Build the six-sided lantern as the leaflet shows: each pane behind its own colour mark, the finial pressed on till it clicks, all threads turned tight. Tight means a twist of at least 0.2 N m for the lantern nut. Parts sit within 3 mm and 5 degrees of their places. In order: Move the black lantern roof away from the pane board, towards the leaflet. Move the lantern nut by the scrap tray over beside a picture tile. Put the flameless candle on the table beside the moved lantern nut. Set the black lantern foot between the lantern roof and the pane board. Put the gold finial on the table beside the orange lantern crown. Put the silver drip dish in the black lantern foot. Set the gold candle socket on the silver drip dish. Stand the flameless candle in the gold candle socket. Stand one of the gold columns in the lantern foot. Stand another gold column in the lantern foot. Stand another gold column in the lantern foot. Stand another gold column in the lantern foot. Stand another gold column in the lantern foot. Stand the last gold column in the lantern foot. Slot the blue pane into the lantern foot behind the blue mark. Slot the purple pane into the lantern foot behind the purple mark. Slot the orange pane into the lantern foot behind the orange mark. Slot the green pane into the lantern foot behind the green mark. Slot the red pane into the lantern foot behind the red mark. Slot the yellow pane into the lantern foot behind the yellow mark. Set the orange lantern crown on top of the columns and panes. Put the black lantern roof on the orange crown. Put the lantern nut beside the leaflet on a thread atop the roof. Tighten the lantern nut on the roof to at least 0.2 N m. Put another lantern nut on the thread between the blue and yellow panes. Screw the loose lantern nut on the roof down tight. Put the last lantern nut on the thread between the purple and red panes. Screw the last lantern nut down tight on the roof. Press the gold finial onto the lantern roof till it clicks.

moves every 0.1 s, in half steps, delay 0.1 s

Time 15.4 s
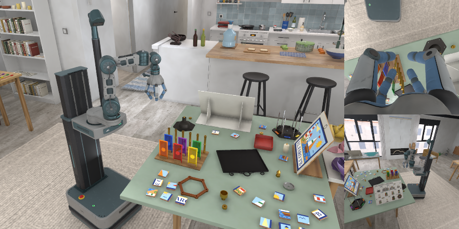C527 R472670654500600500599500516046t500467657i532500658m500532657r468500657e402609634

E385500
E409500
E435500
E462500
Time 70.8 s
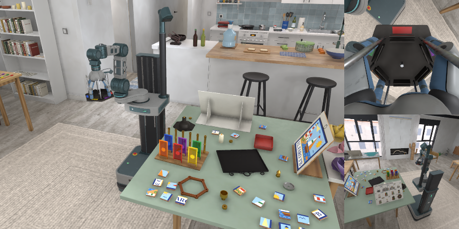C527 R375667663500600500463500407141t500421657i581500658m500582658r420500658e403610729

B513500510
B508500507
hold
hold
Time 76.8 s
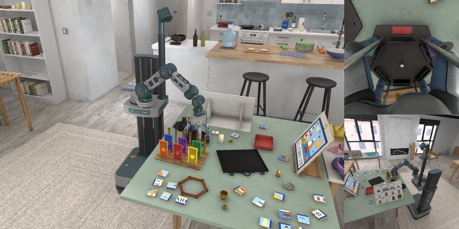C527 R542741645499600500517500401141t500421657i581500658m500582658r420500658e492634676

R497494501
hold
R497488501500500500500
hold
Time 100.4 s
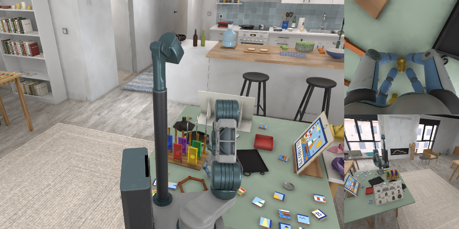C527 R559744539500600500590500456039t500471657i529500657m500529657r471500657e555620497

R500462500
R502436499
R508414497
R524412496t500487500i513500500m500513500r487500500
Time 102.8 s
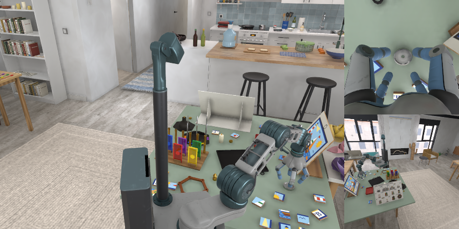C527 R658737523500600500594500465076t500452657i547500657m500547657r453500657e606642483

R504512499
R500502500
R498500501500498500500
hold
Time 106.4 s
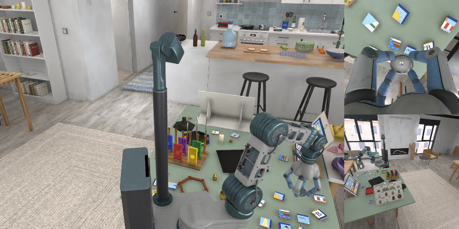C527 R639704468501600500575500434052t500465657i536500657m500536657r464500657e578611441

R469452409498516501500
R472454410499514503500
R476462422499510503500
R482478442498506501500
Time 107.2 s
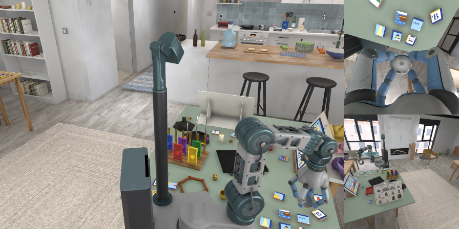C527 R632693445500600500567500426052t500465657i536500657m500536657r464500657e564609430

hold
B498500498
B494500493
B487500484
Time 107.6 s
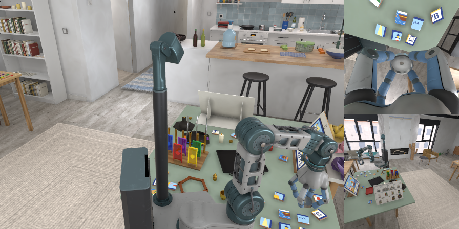C527 R631693444500600499567500425052t500465657i536500657m500536657r464500657e563609429

B479500475
R498498497 B472501467
B466501460
B460502454
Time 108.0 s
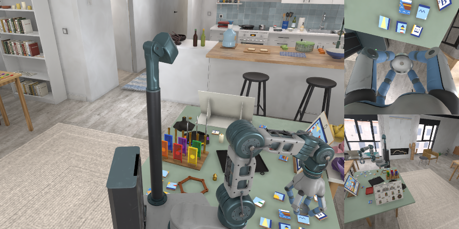C527 R620693431500600499559500419052t500465657i536500657m500536657r464500657e551609423

B455502448
B449503442
B444503437
B440504432
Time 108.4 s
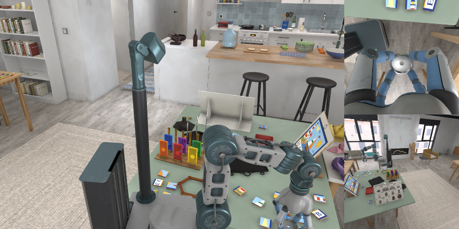C527 R596693411500600500544500410052t500465657i536500657m500536657r464500657e526609415

R498498499 B437504428
B434505424
B432505422
B430505421
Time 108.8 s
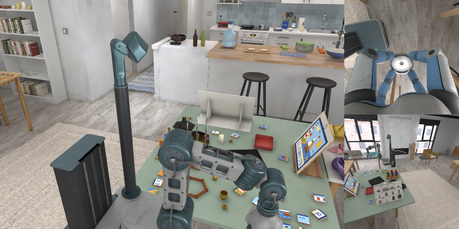C527 R559693390500600500522500402052t500465657i536500657m500536657r464500657e493609410

B429505421
B430506419
B431506420
B432505424
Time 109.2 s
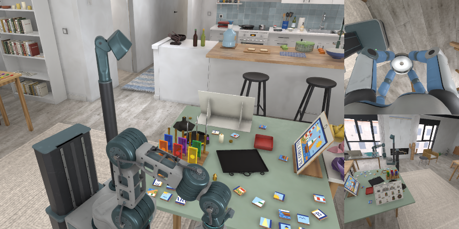C527 R516693378500600500496500400052t500465657i536500657m500536657r464500657e457609415

B433505427
B436505428
B440505432
B445504438
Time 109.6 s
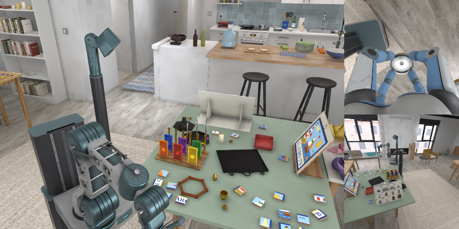C527 R475693378500600500474500403052t500465657i536500657m500536657r464500657e426609426

B449503444
B454503450
R502500502 B460503454
B466502462
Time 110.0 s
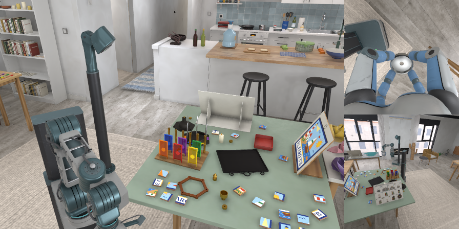C527 R446693383500600500458500409052t500465657i536500657m500536657r464500657e406609439

B472502471
Rt500508498i486499496r513499496 B479501479
B486501487
R504500499 B494501494
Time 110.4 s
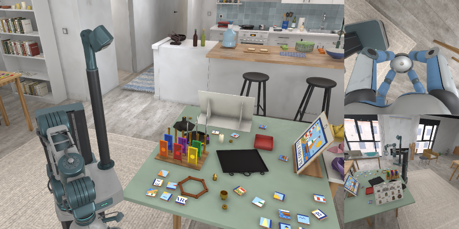C527 R434693388500600500452500412052t500464657i536500657m500536657r464500657e397609447

B495501501
B488501510
B476501523
B464500539
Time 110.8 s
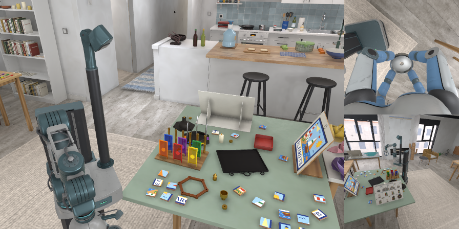C527 R434693394500600500453500412052t500465657i536500657m500536657r464500657e396609452

R501498504 B454498554
B447497563
B441496566
B437495568
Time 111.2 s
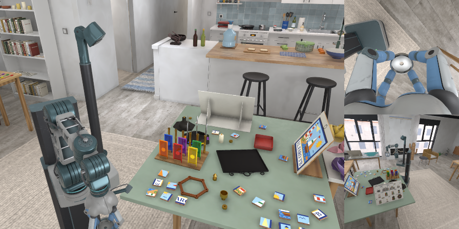C527 R439693424500600500468500405052t500464657i536500657m500536657r464500657e392609475

B436495568
R500500502 B438495563
B443496558
R500500498 B449496550
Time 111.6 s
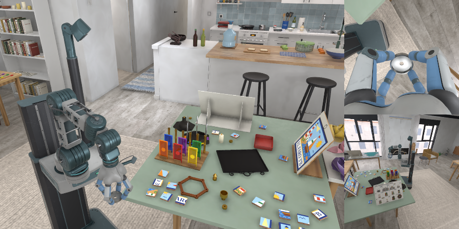C527 R439693460500600499486499401052t500464657i536500657m500536657r464500657e384609502

B458497541
B469497529
R501500496 B481498516
R501502494 B492498504
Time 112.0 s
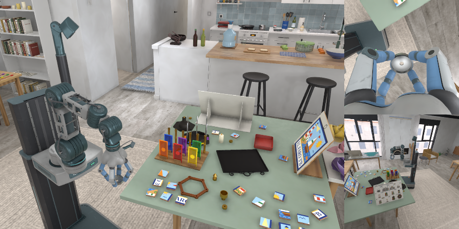C527 R437693479500600499496499400052t500464657i536500657m500536657r464500657e377609515

Ri486499495m499487496r513499496
R500500498
hold
hold
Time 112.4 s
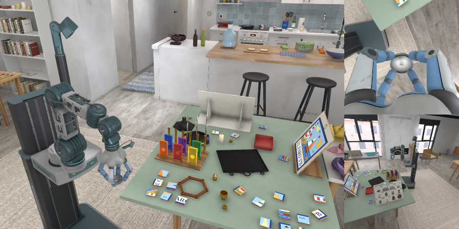C527 R436693479500600500496500400052t500465657i536500657m500536657r464500657e376609515

hold
B500500500
B502500503
B507500511
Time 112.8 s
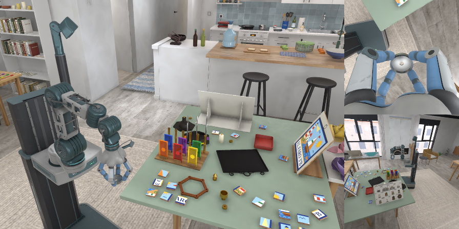C527 R436693479500600500496500400052t500465657i536500657m500536657r464500657e377609515

B513500523
B520501536
R502500502 B527501548
B532502557
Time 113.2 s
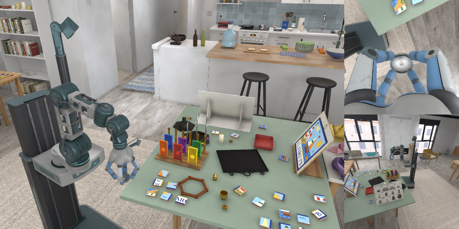C527 R449693483500600500505500400052t500465657i536500657m500536657r464500657e387609514

B537503565
B541503571
R504500501 B544504574
B547504579
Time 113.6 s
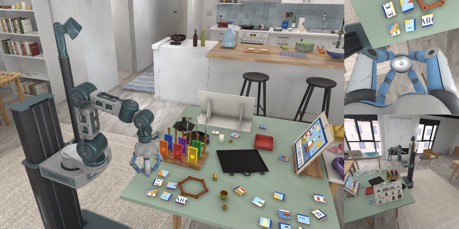C527 R477693498500600500525500403052t500465657i536500657m500536657r464500657e409609515

B549505580
Ri486499495m499487496r513499496 B549505580
Ri486499495m499487496r513499496 B548505577
Ri486499495m499487496r513499496 B547504573
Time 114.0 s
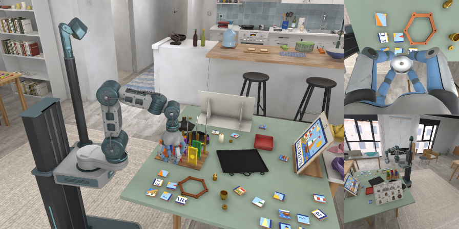C527 R505693523500600500548500412052t500465657i536500657m500536657r464500657e435609523

Ri486499495m499487496r513499496 B544504568
Ri486499495m499487496r513499496 B541504564
R497498500i486499495m499487496r513499496 B537503556
Ri486499495m499487496r513499496 B531502546
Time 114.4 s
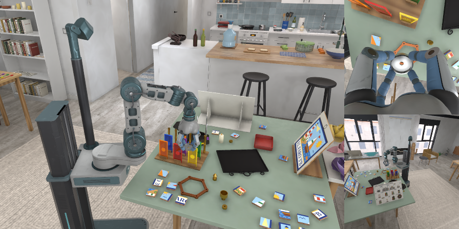C527 R524693548500600499565500424052t500465657i536500657m500536657r464500657e455609534

Ri486499495m499487496r513499496 B525502538
Ri486499495m499487496r513499496 B519502530
R499498498i486499495m499487496r513499496 B513502520
Ri486499495m499487496r513499496 B506501509
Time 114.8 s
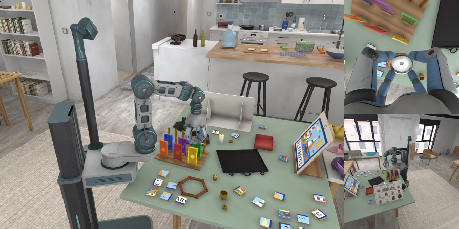C527 R531693561500600499572500430052t500465657i536500657m500536657r464500657e464609541

R500498496i486499495m499487496r513499496
Ri486499495m499487496r513499496
R500500500i486499495m498487496r513499496
Ri486499495m498487496r513499496
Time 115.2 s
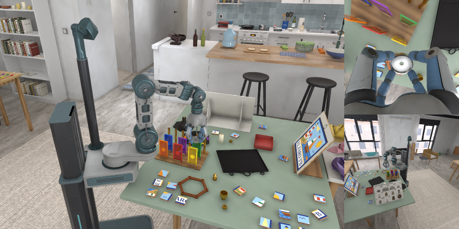C527 R531693561500600500572500430052t500465657i536500657m500536657r464500657e464609541

Ri486499495m498487496r513499496
Ri486499494m498487496r513498496
Ri486498494m498487496r513498496
Ri486498495m498487496r513498496
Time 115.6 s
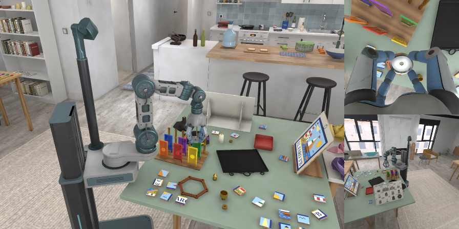C527 R531693561500600500572500431052t500465657i535500656m500536657r464500657e464609541

Ri486498495m498487496r514498496
Ri486498495m498487496r514498496
R499494503i486498495m498487496r514498496 B500500500
R502480511i486498495m498487496r514498495
R504470526i486498495m498487496r514498495
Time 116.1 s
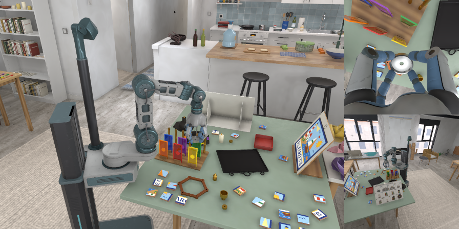C527 R531692562500600500572500431052t500465657i535500656m500536657r464500657e464609541

R508482553500496500500i486498495m498487496r514498495
R510498580501490502500i486498495m498487496r514498495
R512508600500486500500i486498495m498487496r514498495
R515510607500484500500i486498495m498487496r514498495
